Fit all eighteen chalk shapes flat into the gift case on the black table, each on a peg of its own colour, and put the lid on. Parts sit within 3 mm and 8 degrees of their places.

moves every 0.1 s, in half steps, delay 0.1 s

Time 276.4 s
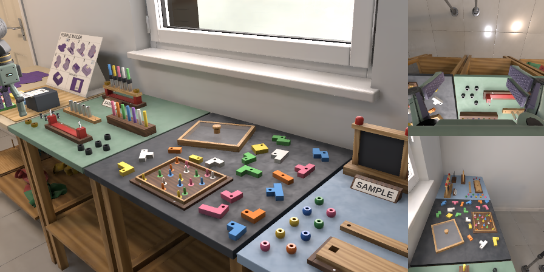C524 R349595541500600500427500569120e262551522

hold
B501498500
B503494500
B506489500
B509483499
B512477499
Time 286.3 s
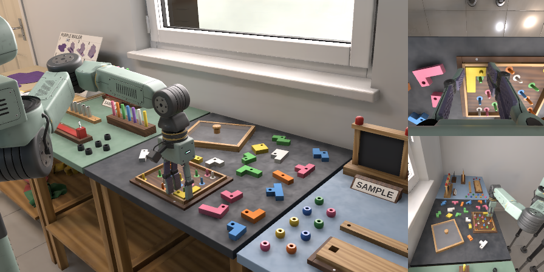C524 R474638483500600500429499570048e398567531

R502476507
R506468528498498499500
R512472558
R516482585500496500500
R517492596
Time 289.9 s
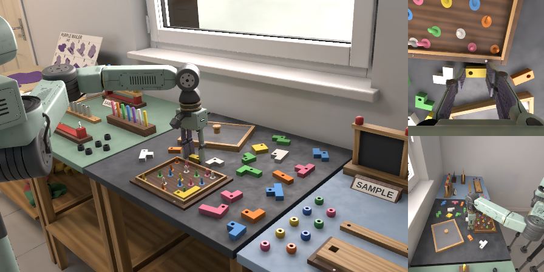C524 R482639539500600500424500565042e392574533

R491454492500432500500
R480466484500414500500
R468478476500410500500
R461490471500412500500
R460494470499410502500
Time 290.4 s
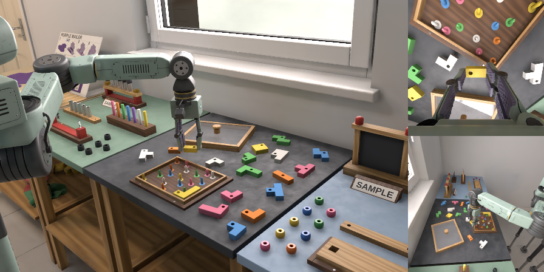C524 R478629535500600500401500514042e388566531

R461498469499410502500
R461500469499410502500
R461500471500414500500
R460500470498412499500
R463500470498412499500e462496490
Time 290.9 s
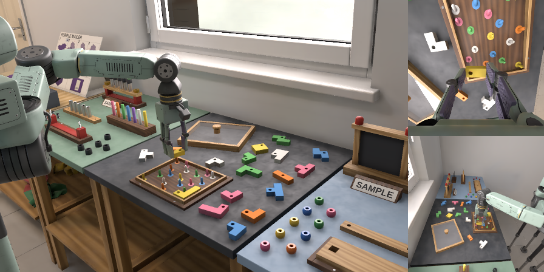C524 R468629527500600501421500439042e378559528

R463500470499412502500e463500491
R461500471499412502500e466492488
R460500470499412502500e462502490
R461498469500410500500e462504490
R461500469500410500500
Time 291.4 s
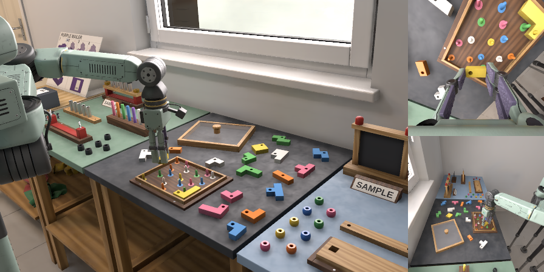C524 R458629519500600500486500401042e368558524

R461502471499412502500e464500487
R461504471499414502500e465510490
R466508475500424500500e469504488
R472512477500438500500
R483516486499462502500
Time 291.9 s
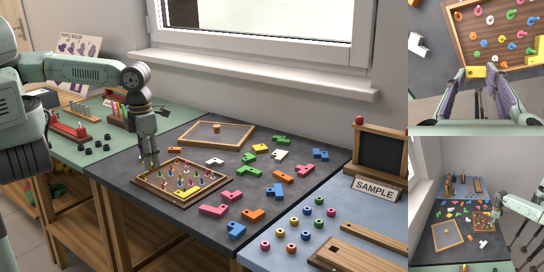C524 R449629512500600500558500419042e359558521

R494516495499484502500
R500512500
R500508500
hold
hold
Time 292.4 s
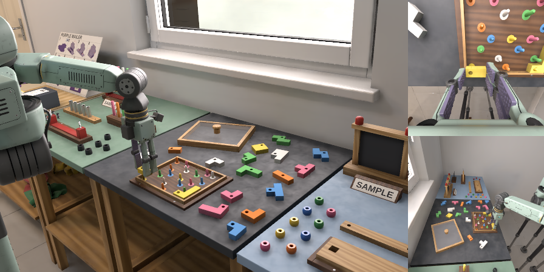C524 R446633510500600500571500430042e358557520

hold
R500504500503500497500
R500508497505500494500
R500512497
R500514500
R500516500
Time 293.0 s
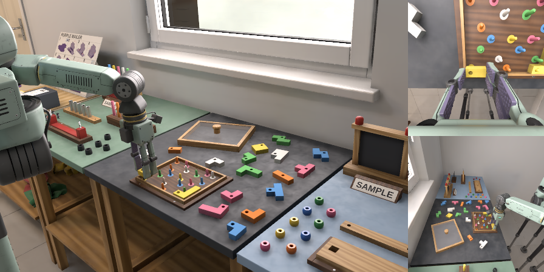C524 R446634510502600502571500430042e356558519

R500516500
R500512500
hold
R500502500
hold
